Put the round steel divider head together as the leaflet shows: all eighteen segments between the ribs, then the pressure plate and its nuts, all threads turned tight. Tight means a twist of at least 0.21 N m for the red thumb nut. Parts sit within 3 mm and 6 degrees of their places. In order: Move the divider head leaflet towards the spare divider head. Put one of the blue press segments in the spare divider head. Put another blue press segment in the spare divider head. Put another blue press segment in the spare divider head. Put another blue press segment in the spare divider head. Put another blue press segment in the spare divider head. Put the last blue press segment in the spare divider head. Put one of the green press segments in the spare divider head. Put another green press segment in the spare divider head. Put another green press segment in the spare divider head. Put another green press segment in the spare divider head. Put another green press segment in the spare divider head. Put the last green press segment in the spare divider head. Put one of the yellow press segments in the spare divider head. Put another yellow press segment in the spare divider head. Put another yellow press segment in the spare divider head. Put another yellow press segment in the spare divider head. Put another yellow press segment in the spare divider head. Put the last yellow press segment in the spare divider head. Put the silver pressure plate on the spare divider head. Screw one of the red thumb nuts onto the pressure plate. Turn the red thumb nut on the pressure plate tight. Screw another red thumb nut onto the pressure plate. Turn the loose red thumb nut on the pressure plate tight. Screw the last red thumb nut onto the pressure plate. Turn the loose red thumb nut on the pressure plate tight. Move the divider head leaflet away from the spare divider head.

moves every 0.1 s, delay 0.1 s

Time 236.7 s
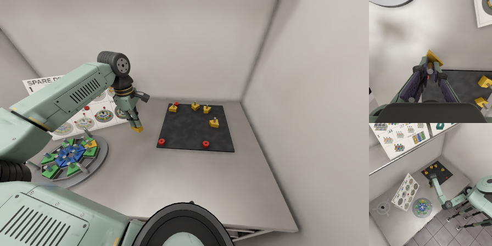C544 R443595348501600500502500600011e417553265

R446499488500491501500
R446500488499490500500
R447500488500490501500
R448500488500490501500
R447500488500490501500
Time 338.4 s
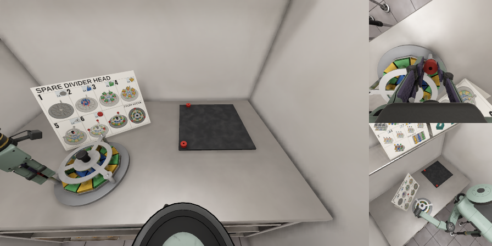C544 R379604293500600501415500552030e418561213

R501499500500556502500e503490498
R501499500500557501500
R501499500500555501500
R501499500500555501500e501500498
R501499500500556501500e503492498
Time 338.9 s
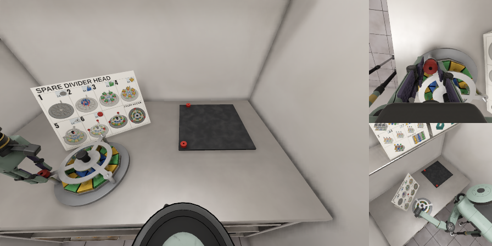C544 R379604293500600501498499600030e418561213

R501499500500553501500
R501499500500542500500
R501499500500527500510
R501499500500514500508
hold
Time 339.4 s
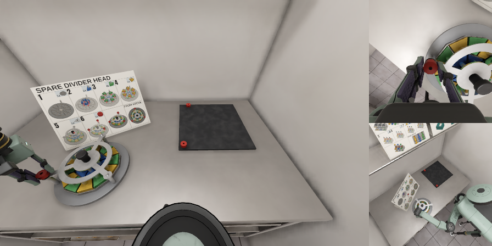C544 R379604293499600501565500576031e418561213

hold
hold
hold
R500499500500478500500
R500500500501456500500
R500500500501446500500
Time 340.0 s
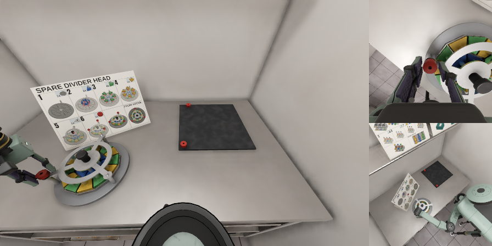C544 R379603293500600501557500582038e418560213

R500500500500446499500
R500500500500446499500
R500500500501445499500
R500500499501445499500
R499499500500445500500
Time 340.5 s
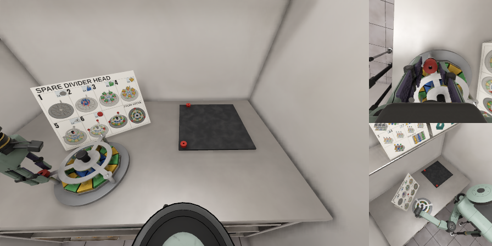C544 R379604294500600501462499593038e419555213

R500500500500446500500e505484501
R500500500501445499500
R500500499501444499500e501498499
R500500500500446499500
R500500501500446499500e502496501
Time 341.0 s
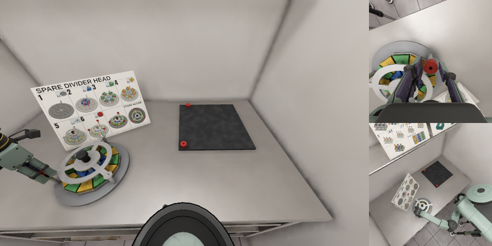C544 R379604293500600501402499518038e421550213

R500499500500445500500e499503500
R500500500501444500500
R500500500501445500500
R500500500500446499500e500500500
R500499500500445499500e498504501
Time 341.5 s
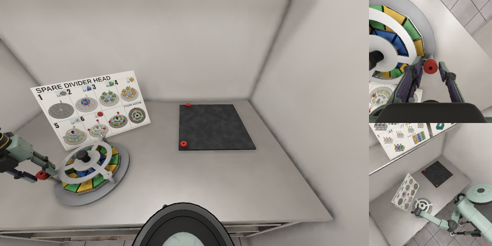C544 R379604293499600501432500427038e422548213

R500501500500445499500
R500500500500446500500e499502500
R501500500501445499500
R500500500501446499500e499503499
R500500500500446499500e499503500
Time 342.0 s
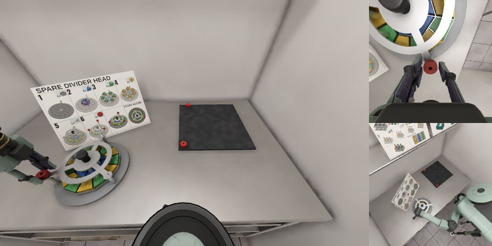C544 R379604293500600502534502406038e422550213

R500500501500444499500
R500500500500445499500e500499501
R500500500500448500500e499504499
R500500500500459500500
R500500500500473500500
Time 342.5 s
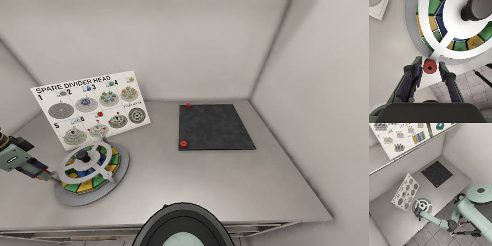C544 R379603294499600501594501467038e421550213

R500500500500487500500
R500500500500496500500
hold
R500500500500500500486
hold
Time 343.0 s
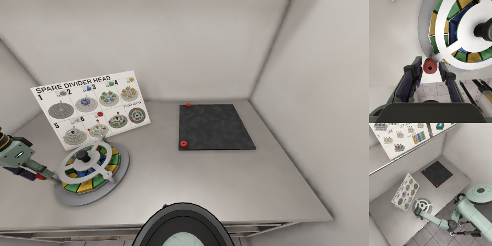C544 R379603294499600501600501491038e422549213

hold
hold
hold
R500500500500500500492
hold
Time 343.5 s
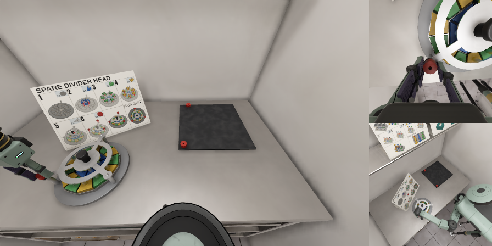C544 R379604294499600501600501491030e422549213

hold
R500500500500522500500
R500500500500545500500
R500500500500554500500
R500500500500555501500
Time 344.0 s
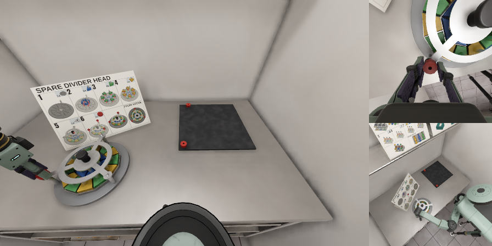C544 R379604293499600501592501461030e421551213

R500500500500554501500
R500500500500554501500
R500500500500555501500
R500499501500556501500
R500499501500555501500
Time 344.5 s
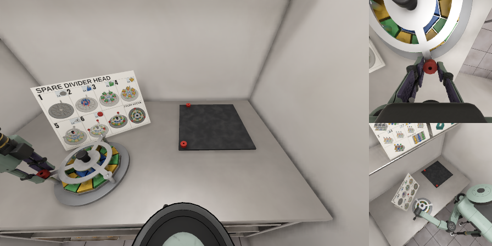C544 R379604293500600501517501401030e419557213

R500499501500554501500
R501499501500555501500e500500500
R501499501500555501500
R501499501500556501500
R501499501500555501500
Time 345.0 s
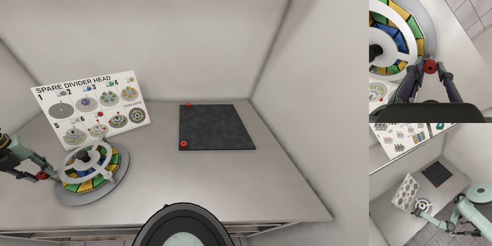C544 R379604293500600501420500440030e418561213

R501499501500555501500e501496500
R501499501500554501500e503490499
R501499501500556501500
R501499500500555501500
R502499500500555501500e501498499
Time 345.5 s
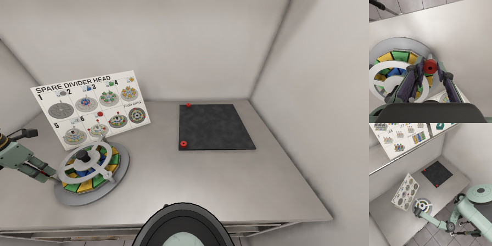C544 R379604293500600501404500526030e418560213

R502499500500555502500e502492499
R502499500500554502500
R501499500500554501500
R501499500500555500500e500500500
R501499500500556501500e502493499
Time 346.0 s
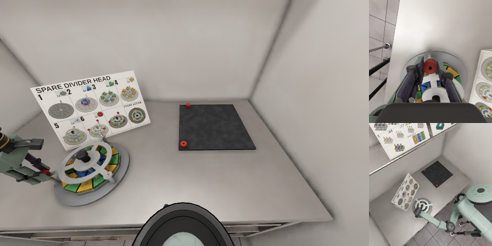C544 R379604293499600501470499595030e418561213

R501499500500556501500
R501499500500553501500
R501499499499540500500
R501499500499526500510
R501499500499513501508
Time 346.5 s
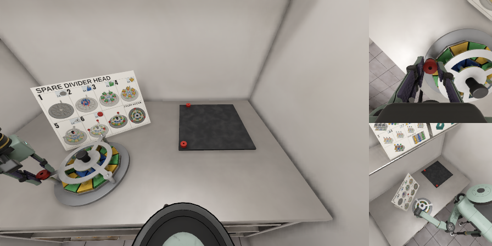C544 R379604294500600502558499581030e418562213

hold
R500500499500500500500
hold
hold
hold
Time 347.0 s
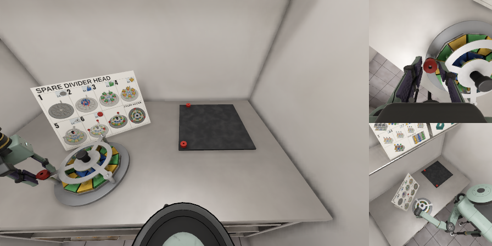C544 R379604293499600501567500574038e418562213

R500500501500478500500
R500500500500456499500
R500500500500446499500
R499500500501446500500
R500500500501445500500
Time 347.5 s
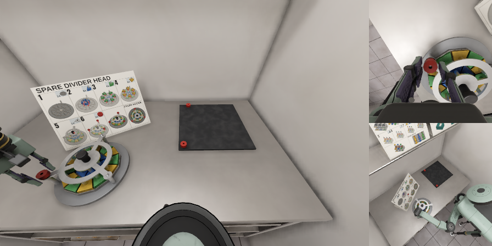C544 R379604294499600501513499599038e418559213

R500500499500445499500
R500500500500446499500e504486501
R500500500501445499500
R500500500501445500500
R500500500500445499500
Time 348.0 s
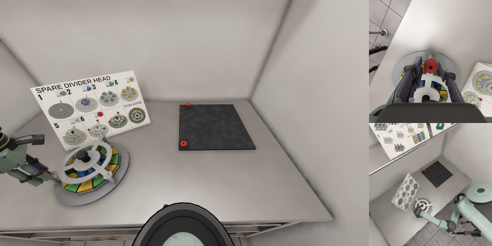C544 R379604293500600501430499571038e420553213

R500500500500445499500
R500499500501446500500e501498500
R500499500501445500500
R500500500501446499500e501496501
R500500500500446499500e499502500
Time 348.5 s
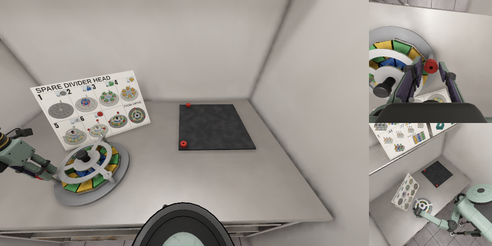C544 R379603294499600501402500479038e422549213

R500500500500446499500
R500500500500446499500e500499500
R500500500500444500500e498504500
R500500500500444500500
R500501500501445499500e502497499
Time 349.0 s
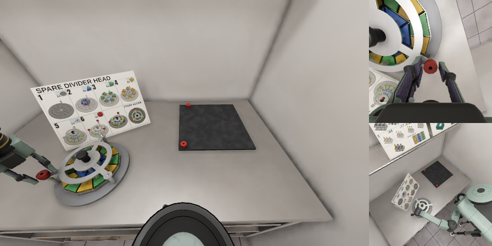C544 R379604293499600501465501406038e421550213

R500500500501445499500e499503500
R500500500500445499500
R500500501500446499500e499501501
R500499500500445500500e499502500
R500500500500445500500
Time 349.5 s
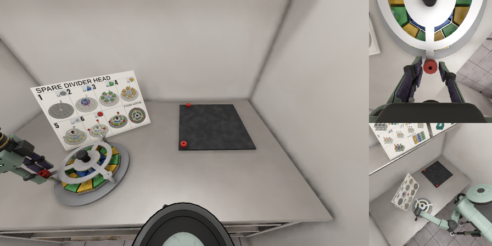C544 R379604293500600501560501420038e421549213

R500500500500447499500e501498500
R500500500501459499500e498506499
R500500500501474500500
R500500500500487500500
R500500500
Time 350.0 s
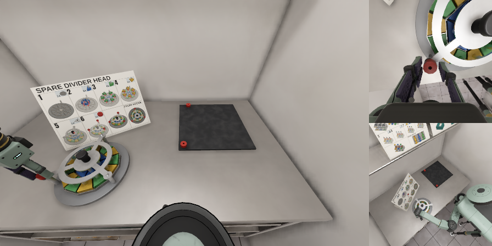C544 R379604294499600502599501487038e421550213

hold
R500500500500500500486
R500500500
hold
hold
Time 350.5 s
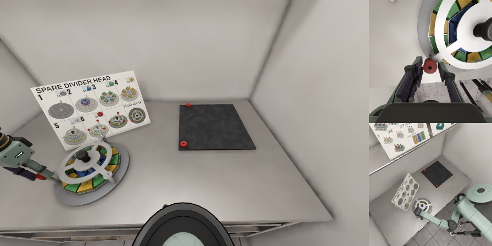C544 R379603294499600501600501491033e421550213

hold
hold
R500500500500500500492
hold
hold
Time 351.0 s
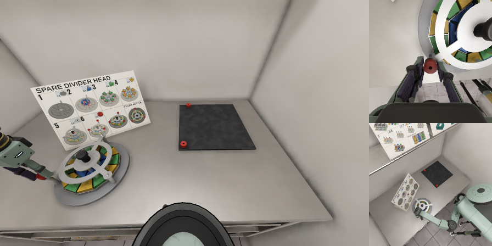C544 R379603294499600501600501491030e421550213

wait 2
R501500500500522500500
R501500500500545500500
R500500500499555501500
R500500500499554501500
R500500500500554501500e496515499
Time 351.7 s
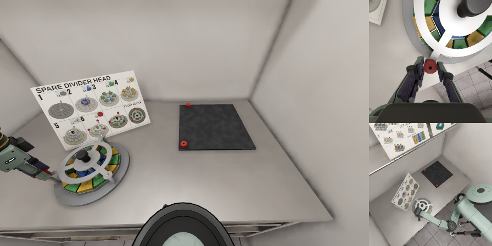C544 R379603294500600501582501443030e420553213

R500500500500556501500
R500500500500556501500
R500500500500556501500
R500500500500554501500
R500500500500554501500e500501499
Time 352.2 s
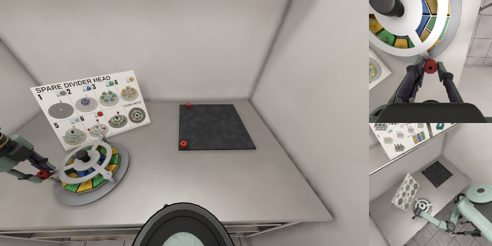C544 R379603293500600501485501401030e418560213

R500500500500554501500e501495500
R500500500500555501500
R500500501499555501500
R501500501499555501500e500499501
R501500501500555502500e502493499
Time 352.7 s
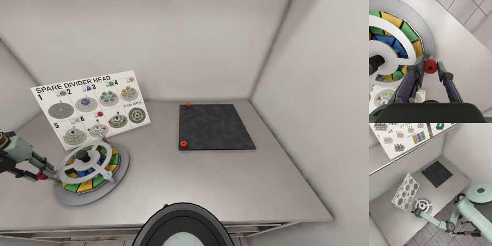C544 R379603293500600501414501449030e418561213

R501500501500556502500
R501500501500556502500
R501499501500555501500e500499500
R501499501500555501500e502493499
R501499501500555502500
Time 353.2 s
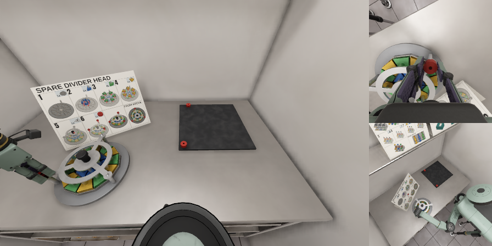C544 R379604293500600501411500545030e418561213

R501499500500554502500
R501499500500554501500e499504500
R501499500500554500500e502494499
R501499500500555501500
R501499500500555501500
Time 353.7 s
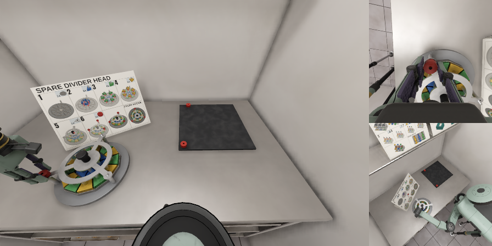C544 R379604293500600501490499599030e418560213

R501499500500553500500
R501499500500541500500
R501499500500528500510
R501499500500513500508
hold
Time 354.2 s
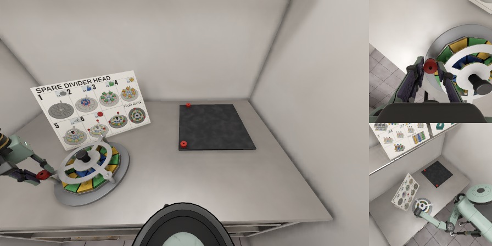C544 R379604294500600502567499574033e417563213

hold
hold
hold
R500500500500477500500
R500500500500454500500
R500500500500443500500
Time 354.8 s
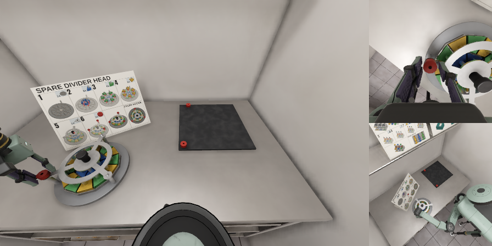C544 R379604294499600501549499587038e418562213

R500500500500444499500e504487499
R500500500501444499500
R500500499501442499500
R500500499500442499500
R500500500500443499500
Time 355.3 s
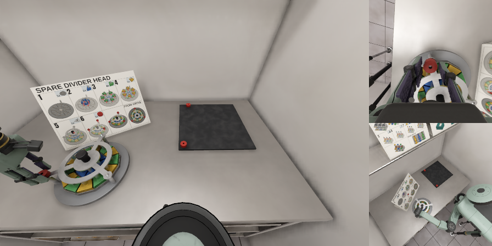C544 R379603294499600501460499592038e419556213

R500500501501444500500
R500500500501443500500
R500499499500443499500
R500499500500444499500
R500500500501443499500e500499500
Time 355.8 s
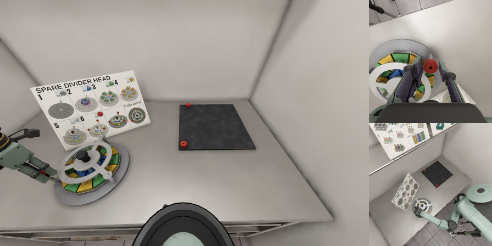C544 R379603293499600501401499512038e421550213

R500500500501444500500
R500500500500444499500e499502500
R500500500500444499500e499503500
R500500500501444499500
R500500500500443500500e500502499
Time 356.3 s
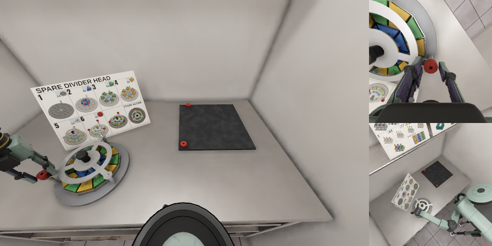C544 R379603293500600501439501420038e421550213

R501500500500443500500
R500501501500445499500e500499501
R500500500500443499500e499503500
R500499500501442499500
R500500500501442499500e500502498
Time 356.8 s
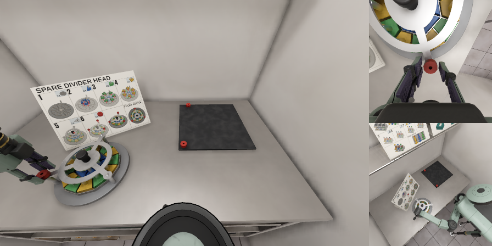C544 R379603294500600501547501412038e422549213

R500500500500445499500e499503499
R500500500500459499500
R500500500500472500500
R500500500500486500500
R500500500
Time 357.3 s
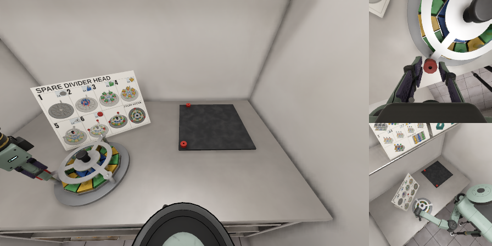C544 R379603293499600501594501466038e422549213

hold
R500500500500501500462
hold
R500500500500500500500
hold
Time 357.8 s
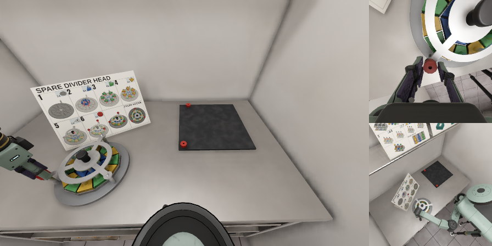C544 R379604294499600501595501469030e422549213

hold
hold
hold
hold
R501500500500523500500
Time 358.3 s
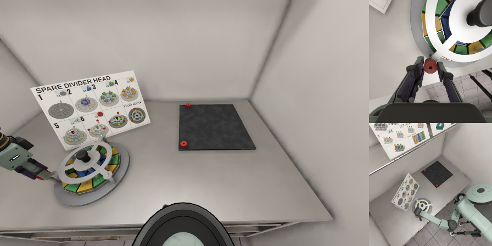C544 R379604294500600501595501469030e422549213

R501500500500546501500
R501500500500557501500e495516498
R500500500500558501500
R500500500500558501500
R500500500500559502500
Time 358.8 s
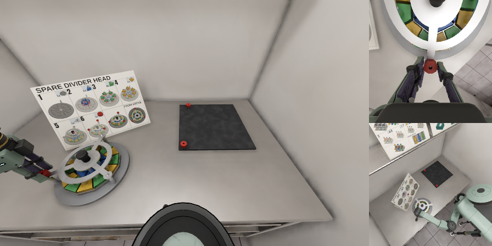C544 R379603293500600501551501414030e420554213

R500500500500557502500
R500500500500556501500
R500500500500557501500
R500499500500558501500
R500499500500556501500e501496500
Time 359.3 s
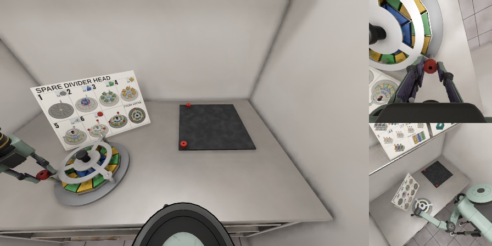C544 R379604293500600501449501414030e418560213

R500499500500557501500
R500499500500557501500
R501499501500556502500e499504500
R501499501500556502500e502494499
R501499501500557502500
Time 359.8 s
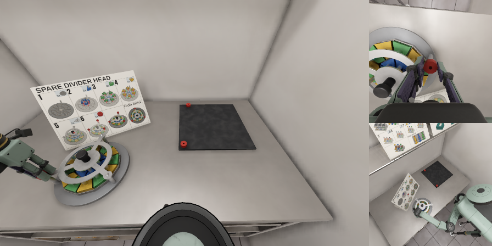C544 R379604293500600501400500509030e418560213

R501499500500558502500
R501499500500557502500e499503500
R501499500500556502500e502494498
R501499500500555501500
R501499500500545501500e500501499
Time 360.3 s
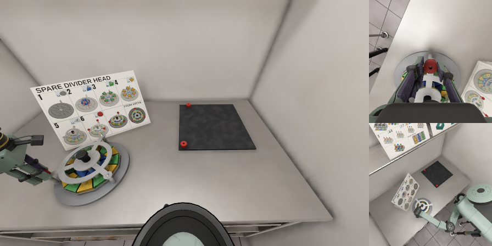C544 R379604293500600501458499591030e418560213

R501499500500535501500
R501499500500528500500
R501499500500525500500
R501499500500523500500e503491498
R501499500500521500500e504487498
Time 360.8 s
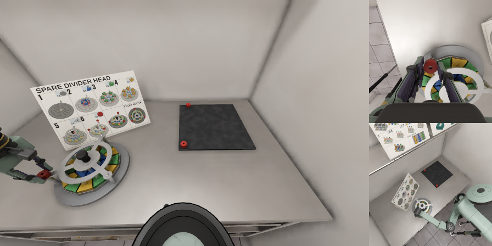C544 R379604293499600501511499599030e418562213

R501499500500519500500
R501499500500516500500
R501499500500511500500
R501499500500507500500
R501499500500505500500
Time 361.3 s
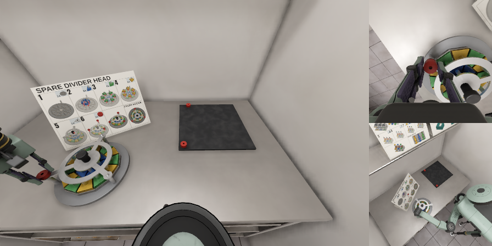C544 R379604293499600501539499592030e418559213

R501499500500505500500
R501499500500505500500
R501499500500504500500
hold
hold
